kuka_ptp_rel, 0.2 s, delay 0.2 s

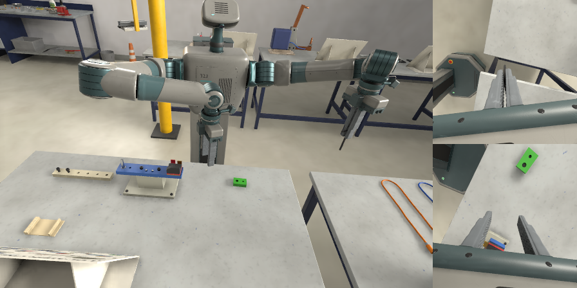R joints 107 24 -99 123 -78 81 -10, 459 -54 147, 0 -1 -100, 96 27 -1, 56. L joints 122 70 -99 108 107 -106 -36, 498 451 279, 0 0 -100, 97 25 0, 5. Torso joints 681. Base. Camera 1150 -128 724, -80 12 -59, 10 99 6

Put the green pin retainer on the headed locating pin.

R: PTP_REL {A1 -1.07, A2 -6.14, A3 -0.98, A4 -4.67, A5 -0.87, A6 -1.53, A7 8.45}
L: PTP_REL {A1 0.04, A2 -0.06, A3 0.02, A4 -0.01, A5 0.04, A6 -0.04, A7 0.05}
L: GRIP(0.0)
